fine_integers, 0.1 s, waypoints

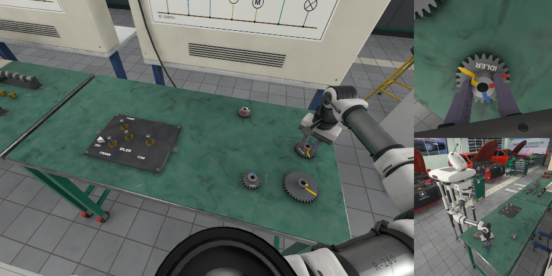R 759 -244 30, 0 0 -100, 50 87 0, 29. Base. Head 13 50. Camera 245 17 602, 63 15 -76, 23 -97 0
75891,-24353,3032,-8121,-30305,26,2941,0,0,0,2288,8709

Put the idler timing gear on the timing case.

75733,-23720,7498,-8129,-30347,61,19,10,8,-2,2328,8688
